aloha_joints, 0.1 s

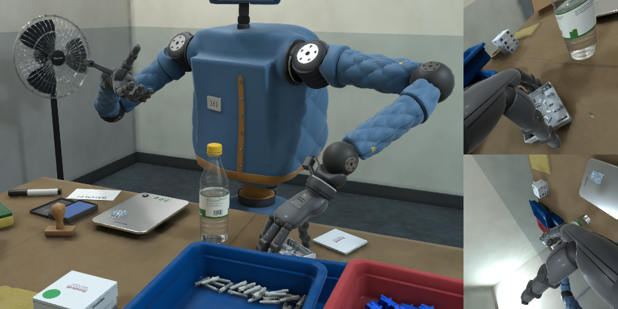R joints 46 40 -39 129 82 -26 144, 467 -16 356, 4 78 63, 47 54 -70, 96, tips 17 -13 122, 29 106 123, 6 107 125, -18 107 121. L joints 46 90 -65 109 82 -26 6, 451 441 18, -2 -9 -100, -96 28 0, 96, tips 17 13 122, 29 -106 123, 6 -107 125, -18 -107 121. Torso joints 282. Camera 1238 995 500, -71 -64 -28, -67 74 1
[0.800, 1.575, -1.140, 1.911, 1.434, -0.457, 0.103, 1.00, 0.017, 0.013, 0.122, 0.029, -0.106, 0.123, 0.006, -0.107, 0.125, -0.018, -0.107, 0.121, 0.795, 0.695, -0.679, 2.244, 1.424, -0.459, 2.518, 1.00, 0.017, -0.013, 0.122, 0.029, 0.106, 0.123, 0.006, 0.107, 0.125, -0.018, 0.107, 0.121, 0.282]

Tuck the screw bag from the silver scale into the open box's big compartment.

[0.803, 1.579, -1.136, 1.914, 1.439, -0.462, 0.101, 1.00, 0.017, 0.012, 0.123, 0.030, -0.106, 0.123, 0.006, -0.107, 0.125, -0.018, -0.107, 0.121, 0.795, 0.695, -0.679, 2.244, 1.424, -0.459, 2.518, 1.00, 0.017, -0.014, 0.122, 0.029, 0.106, 0.123, 0.006, 0.107, 0.125, -0.018, 0.106, 0.121, 0.282]
